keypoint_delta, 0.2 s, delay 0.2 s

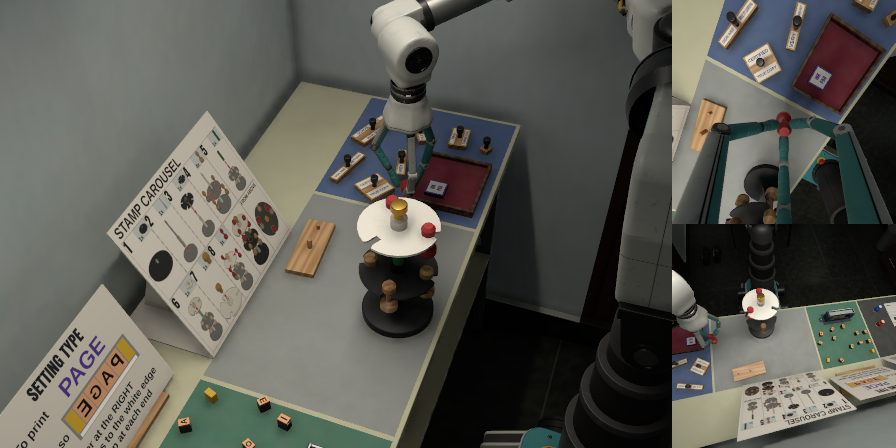R 85 1037 1157, 0 100 0, 92 0 -40, 18, tips 0 -15 199, 14 8 199, -14 8 199. Base. Camera 1140, -3 70 71, 100 4 0

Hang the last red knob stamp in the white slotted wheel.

R420437431512499490488499510t500509497i488493496m512493496 B500500500
